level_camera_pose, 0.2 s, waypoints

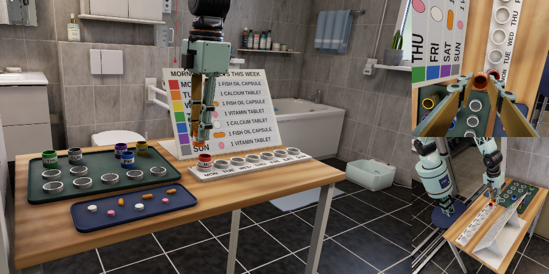R -3 238 818, -2 100 1, 50 1 -86, 34. Camera 356, 2 30 95, 100 -6 0
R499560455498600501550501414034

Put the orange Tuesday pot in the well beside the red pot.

R511562454500600500550500414026
